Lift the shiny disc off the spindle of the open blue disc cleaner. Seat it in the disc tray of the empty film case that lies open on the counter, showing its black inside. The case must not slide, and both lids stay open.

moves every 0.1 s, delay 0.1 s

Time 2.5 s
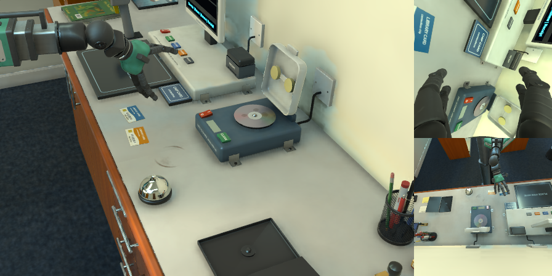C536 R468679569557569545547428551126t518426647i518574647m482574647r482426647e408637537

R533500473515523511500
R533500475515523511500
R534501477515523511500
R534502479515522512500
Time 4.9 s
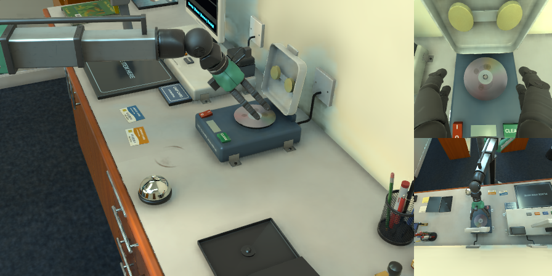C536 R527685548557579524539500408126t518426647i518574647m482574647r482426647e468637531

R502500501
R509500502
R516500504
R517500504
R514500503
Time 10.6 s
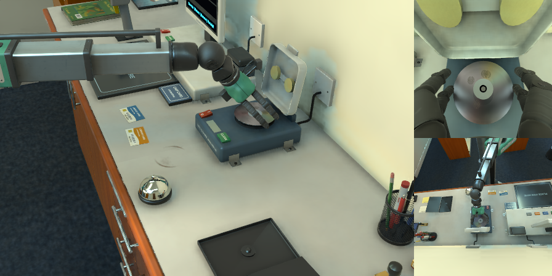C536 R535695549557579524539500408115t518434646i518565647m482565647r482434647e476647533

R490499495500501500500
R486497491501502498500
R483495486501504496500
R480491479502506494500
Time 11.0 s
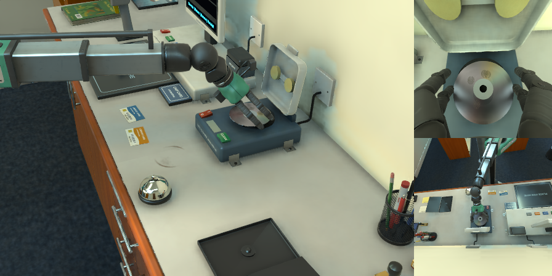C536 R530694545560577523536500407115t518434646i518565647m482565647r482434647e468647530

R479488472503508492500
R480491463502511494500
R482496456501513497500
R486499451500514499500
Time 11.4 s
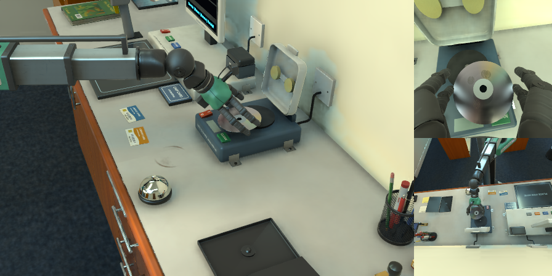C536 R521690529569571515521501402115t518434646i518565647m482565647r482434647e454646520

R490500450499514500500
R494501449499514500500
R496501449500513500500
R498501449500513500500m500486502
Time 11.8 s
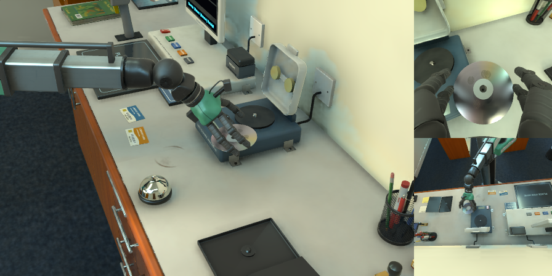C536 R518690506571571500500500400115t518434646i518565647m482565647r482434647e449646508

R499501449500513500500
R501503450500512501500
R502504450500512503500m500487502r500515503
R504505449500512504500
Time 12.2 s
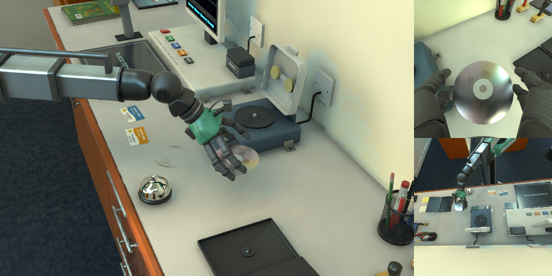C536 R518691483568572488481501402115t518434646i518565647m482565647r482434647e451646495

R505505449500511504500
R505506449500511504500
R505506449501511504500
R506505449501511503500
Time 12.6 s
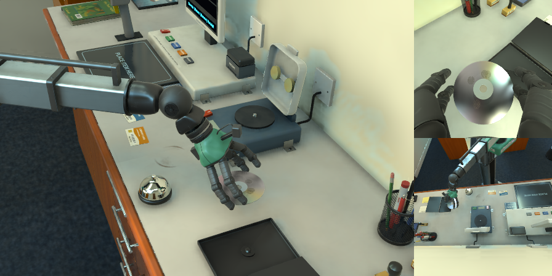C536 R520693460560577478465500406115t518434646i518565647m482566646r482435647e458646480

R507504451501511502500
R506503456500510502500
R505502463500508502500
R504500472500506501500
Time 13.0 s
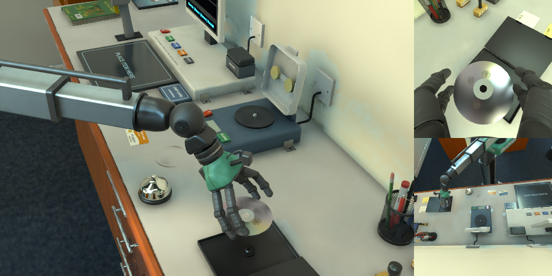C536 R522695440554579470452500413115t518434646i518565647m482566646r482435647e465647466

R503500481500504500500
R502499488
R501499493500501500500
R500500498500501500500r500514502
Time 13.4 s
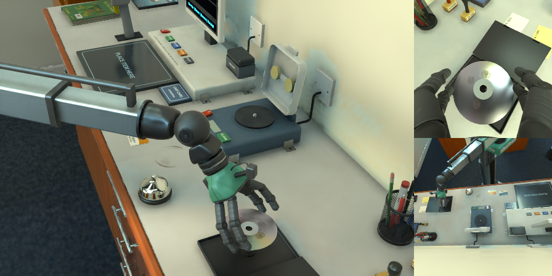C536 R523695434553579468448500415115t518434646i518565647m482566646r482435647e467646461

R500500500
hold
hold
R500502500
R500509500e501508500
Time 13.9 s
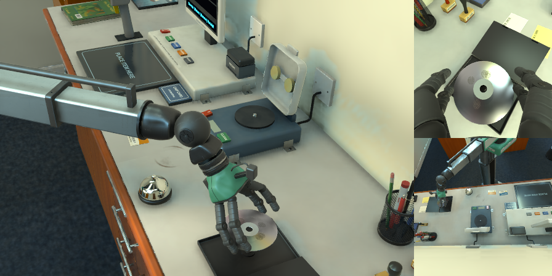C536 R523695434553579468448500415115t518434646i518565647m482566646r482435647e467647461

R500517500e501517500
R500523500e502521500
R500525500m500486503e502522500
R500524500e501522500
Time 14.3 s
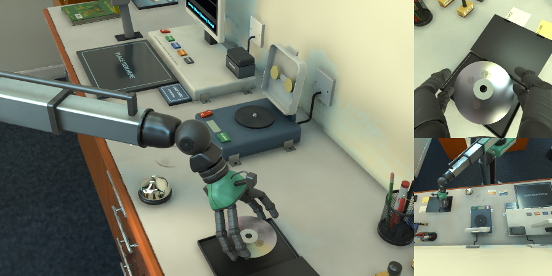C536 R523703434552579468448500415115t518434646i518565647m482566646r482435647e467655461

R500518500e500519501
R500509500e500510501
hold
hold
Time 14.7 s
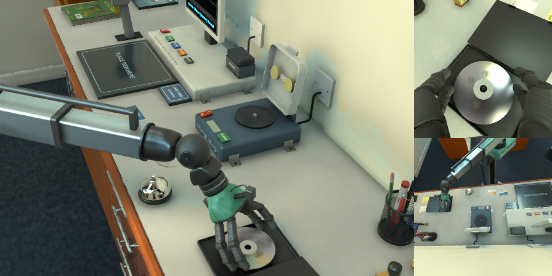C536 R523709434553579468448500415115t518434646i518565647m482566647r482435647e467661461

hold
hold
Rt500495501i500506500m500491504r500507504
Rt500495500m500492504r500506504
Rt500496500m500493504r500505504
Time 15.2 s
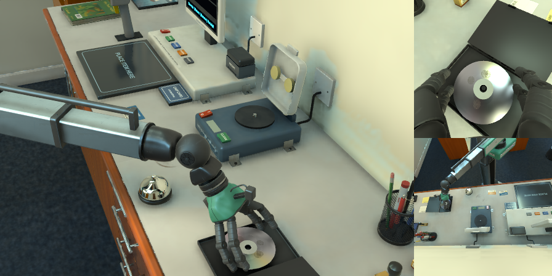C536 R523709434553579468448500415124t518430647i518570647m482565648r482434648e467660461

Ri500501500m500495502r500505502
Rm500496501
Rm500497501r500504501
Rm500498500r500503500
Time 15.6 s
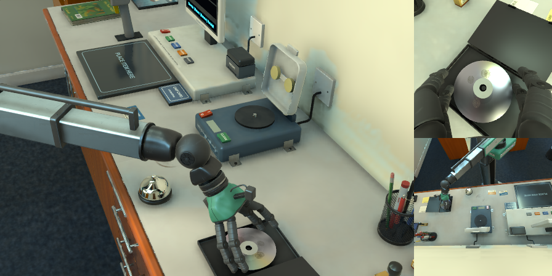C536 R523709434553579468448500415126t518429646i518571647m482566649r482433649e467660461

Rm500499500r500502500
Rm500499500r500501500
Rm500501500r500501500
Rr500499500
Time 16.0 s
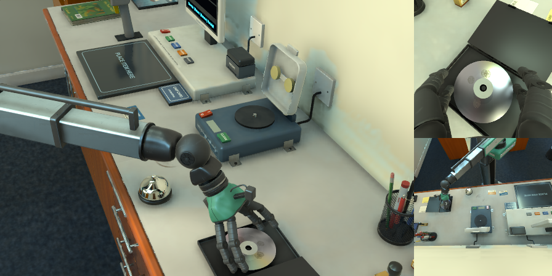C536 R523709434553579468448500415126t518429646i518571647m482567648r482433648e467660461

Rm500501499
Rm500501499r500498499
Rm500503499r500497499
Rm500503499
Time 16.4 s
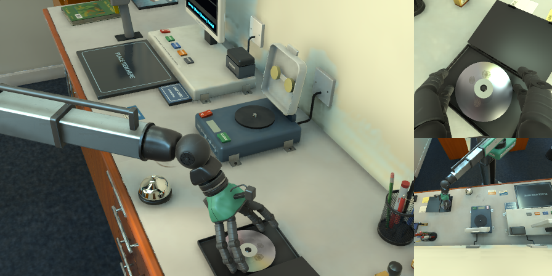C536 R523709434553579468448500415126t518429646i518571647m482570647r482431647e467660461

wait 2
R500499500
R500496500e500496500
R500492500e500492501
R500491500e501491501
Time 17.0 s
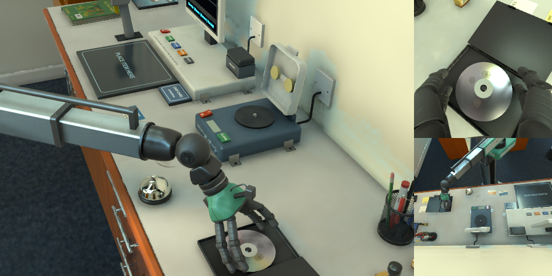C536 R523708434553579468448500415126t518429646i518571647m482571647r482430647e467659461

hold
hold
R500501500
hold
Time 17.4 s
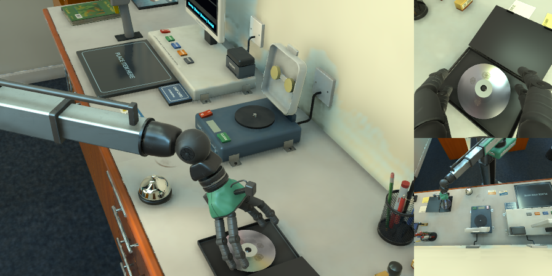C536 R523706434553579468448500415126t518429646i518571647m482571647r482430647e467658461

hold
Rt500507500i500494500m500494500r500505499
Rt500513500i500488500m500488500r500511499
Rt500512500i500488500m500489500r500511500
Rt500508500i500489500m500489500r500511500
Rt500505500i500489500m500489500r500512500
Rt500504500i500488500m500489500r500511500
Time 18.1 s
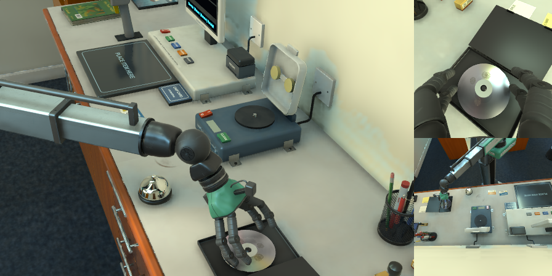C536 R523706434553579468448500415098t518443647i518557647m482557647r482443647e467658461

Rt500505500i500488500m500489500r500511500
Rt500507500i500488500m500489500r500512500
Rt500508500i500488500m500489500r500512500
Rt500509500i500488500m500488500r500512500
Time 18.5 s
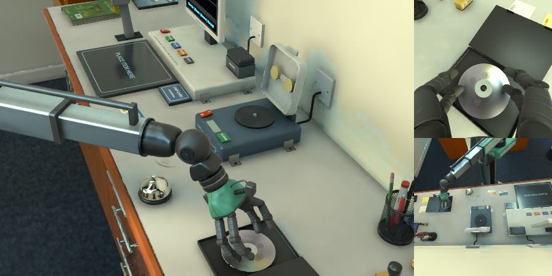C536 R523706434553579468448500415077t518450647i518543647m482544647r482457647e467658461

Rt500509500i500488500m500488500r500512500
Rt500509500i500488500m500488500r500512500
Rt500511500i500488500m500488500r500512500
Rt500512500i500488500m500488500r500512500
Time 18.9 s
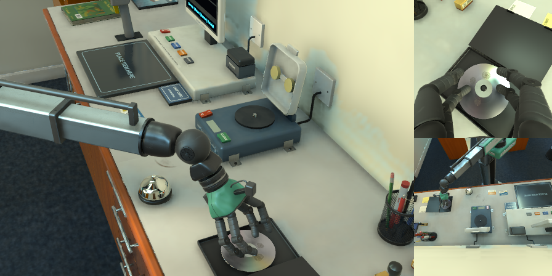C536 R523706434553579468448500415052t518461647i518529647m482530647r482471647e467658461

Rt500512500i500495500m500494500r500506500
Rt500512500i500495500m500494500r500505500
Rt500502499i500496499m500496499r500504499
Rt500509497i500484495m500483495r500516495
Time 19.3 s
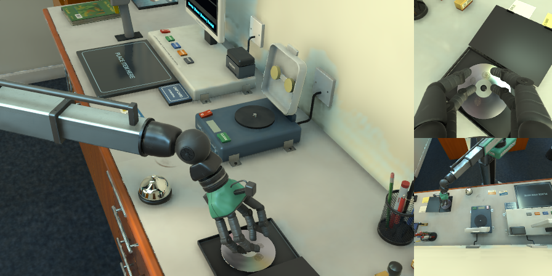C536 R523706434553579468448500415029t518476647i518521647m482521647r482480647e467658461

Rt500505500i500499500m500499500r500501500
Rt500509498i500490496m500490496r500510496
Rt500500501i500507502m500507502r500493502
Rt500499501
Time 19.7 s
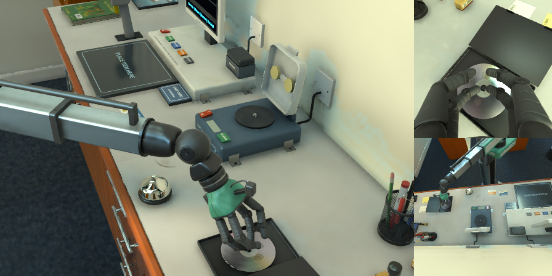C536 R523706434553579468448500415013t518483645i518512644m482512644r482488644e467658461

hold
Rr500496501
hold
hold
R500501500
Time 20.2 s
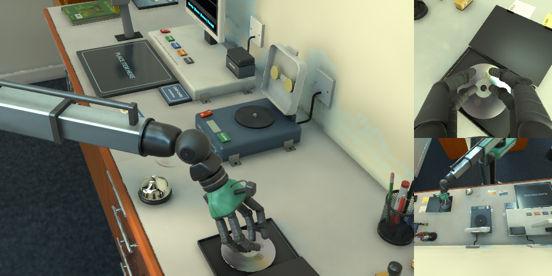C536 R523706434553579468448500415022t518480647i518519646m482519646r482481646e467658461

R500505500e500505501
R500509500e500509501
R500509500e501509501
hold
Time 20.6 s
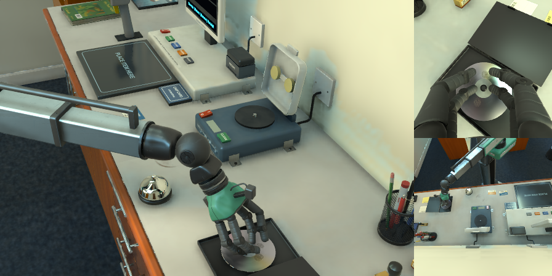C536 R523709434553578468448500415022t518480647i518519646m482518646r482481646e467661461

Rm500501501
Rr500500501
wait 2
R501501500m500502501
R501497500e501495500
R501493499e501491500
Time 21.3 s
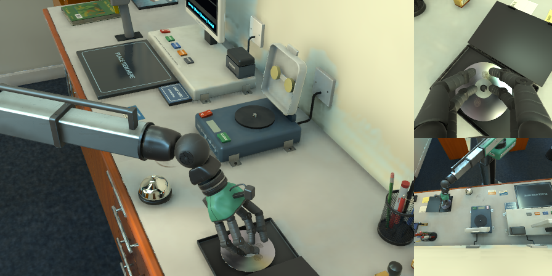C536 R523709434553579468448500415022t518480647i518519646m482519646r482481646e467660461

R501491499m500501501e501491500
Rm500499500
Rm500499500
hold
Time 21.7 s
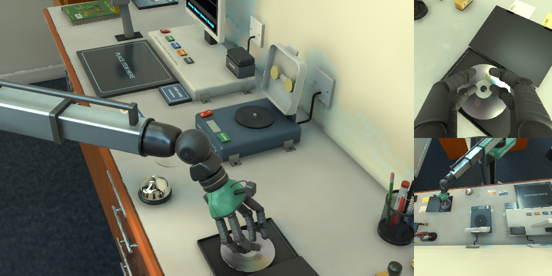C536 R523706433552579468448500415022t518480647i518519646m482520647r482481647e467658461

hold
R495496502498500498500t500494500i500507500m500506500r500494500
R489492505497500495500t500486500i500515500m500514500r500486500
R480488508496500493500t500479500i500522500m500522500r500478500
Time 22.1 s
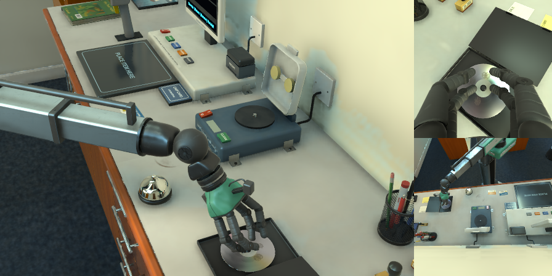C536 R521704435555576466448500415033t518475647i518524646m482524647r482476647e463658463

R473486510495500492500t500475500i500526500m500526500r500474500
R466485513495500491500t500473500i500528500m500528500r500472500
R463485514495500492500t500474500i500529500m500528499r500471499
R465486513495500493500t500474500i500527500m500527499r500473499
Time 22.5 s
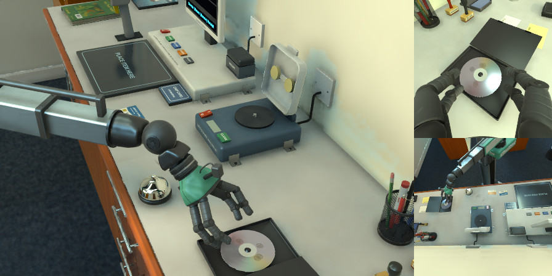C536 R507698440564566461448500415097t518443647i518556647m482556648r482444648e444658472

R471489511496500494500t500484500m500518499
R478492508498500496500
R485495506498500497500t500498499
R493497503
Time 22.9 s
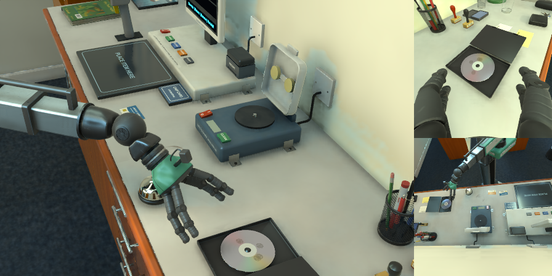C536 R497694444569559458448500415126t518427647i518574647m482574646r482426646e431658477

R498499501
hold
hold
hold
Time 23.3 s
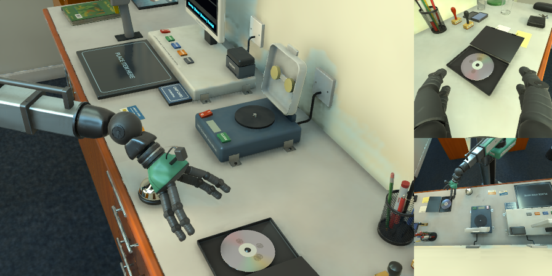C536 R496694444569559457448500415126t518426646i518574647m482574647r482426646e430658478

hold
hold
hold
hold
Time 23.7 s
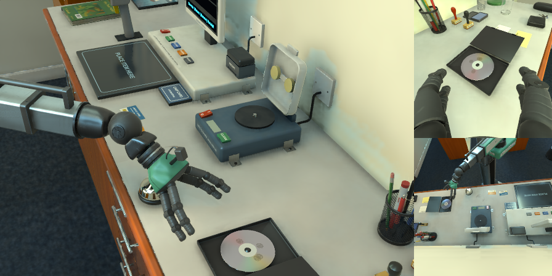C536 R496694444569559457448500415126t518426646i518574647m482574647r482426646e430658478

hold
hold
hold
hold
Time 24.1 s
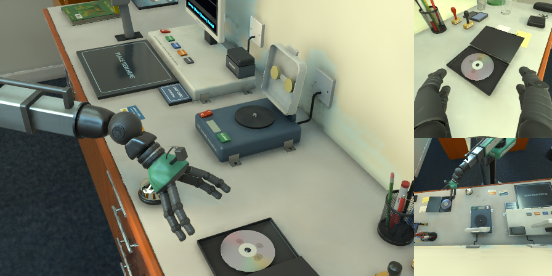C536 R496694444569559457448500415126t518426646i518574647m482574647r482426646e430658477

done
